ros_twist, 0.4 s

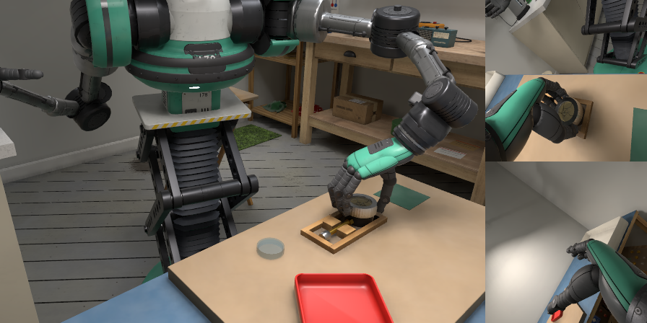R 318 -385 1099, 70 71 10, 71 -70 4, 96, tips 15 -12 123, 21 106 124, 4 106 125, -13 107 122, -28 104 102. L 524 154 878, -1 1 -100, 51 86 0, 50, tips 14 -15 124, 21 -81 125, 4 -80 125, -12 -75 122, -28 -77 110. Base. Camera 1026 -291 1248, -84 36 -41, 39 92 1

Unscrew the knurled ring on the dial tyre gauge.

right_twist: {linear: {x: 0.000, y: 0.000, z: 0.000}, angular: {x: 0.00, y: 0.00, z: 0.00}}
right_gripper: {position: 0.096}
right_thumb: {thumb_x: 0.000, thumb_y: 0.000, thumb_z: 0.000}
right_index: {index_x: 0.000, index_y: 0.000, index_z: 0.000}
right_middle: {middle_x: 0.000, middle_y: 0.000, middle_z: 0.000}
right_ring: {ring_x: 0.000, ring_y: 0.000, ring_z: 0.000}
right_little: {little_x: 0.000, little_y: 0.000, little_z: 0.000}
left_twist: {linear: {x: -0.001, y: 0.000, z: -0.003}, angular: {x: 0.02, y: 0.02, z: 2.00}}
left_gripper: {position: 0.035}
left_thumb: {thumb_x: -0.002, thumb_y: 0.018, thumb_z: 0.010}
left_index: {index_x: 0.001, index_y: -0.010, index_z: 0.002}
left_middle: {middle_x: 0.000, middle_y: -0.009, middle_z: 0.002}
left_ring: {ring_x: 0.000, ring_y: 0.000, ring_z: 0.000}
left_little: {little_x: 0.000, little_y: 0.000, little_z: 0.000}
cmd_vel: {linear: {x: 0.000, y: 0.000}, angular: {z: 0.000}}
